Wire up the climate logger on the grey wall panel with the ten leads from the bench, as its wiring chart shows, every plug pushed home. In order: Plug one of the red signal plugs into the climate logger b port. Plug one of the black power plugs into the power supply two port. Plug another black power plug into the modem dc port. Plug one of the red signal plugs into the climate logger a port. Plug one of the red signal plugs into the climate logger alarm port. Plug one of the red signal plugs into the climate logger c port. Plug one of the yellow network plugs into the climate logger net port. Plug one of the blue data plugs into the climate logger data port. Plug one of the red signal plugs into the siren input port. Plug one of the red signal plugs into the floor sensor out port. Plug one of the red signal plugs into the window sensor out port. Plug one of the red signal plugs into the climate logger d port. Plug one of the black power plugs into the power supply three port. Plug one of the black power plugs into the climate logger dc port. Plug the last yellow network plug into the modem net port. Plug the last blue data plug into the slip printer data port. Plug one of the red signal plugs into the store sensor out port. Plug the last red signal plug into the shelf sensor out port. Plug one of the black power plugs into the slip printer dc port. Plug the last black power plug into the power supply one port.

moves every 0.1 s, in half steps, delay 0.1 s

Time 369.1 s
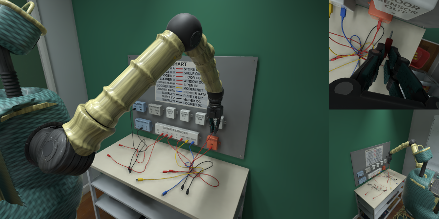C520 R571622496506599509584500446011e514495408

R499498511
R501498523
R502500527500502500500e506512516
R506500526
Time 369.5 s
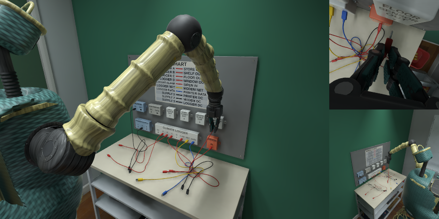C520 R571622500506599509584500446011e515496410

R509498521
R510498518
R507498515
R506498513
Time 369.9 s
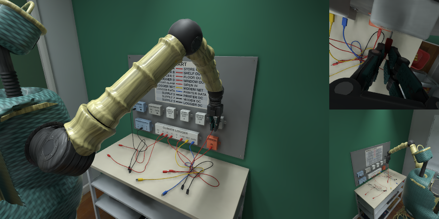C520 R573622503506599509584500445011e516499413

R506500510
hold
hold
R505498512
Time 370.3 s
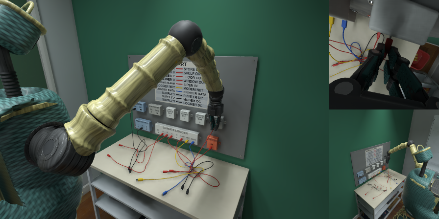C520 R573622504506599509584500445011e516499414

R510498518
R512500521
R511500519
R505500509
